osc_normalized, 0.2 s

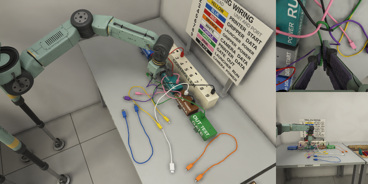R 817 -49 65, -7 13 -99, -90 -43 0, 3. Base. Camera 523 -655 896, 19 54 -82, 94 -33 0

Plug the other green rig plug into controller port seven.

[-0.005, 0.019, 0.000, 0.000, 0.006, 0.005, 1.00, 0.000, 0.000, 0.000]
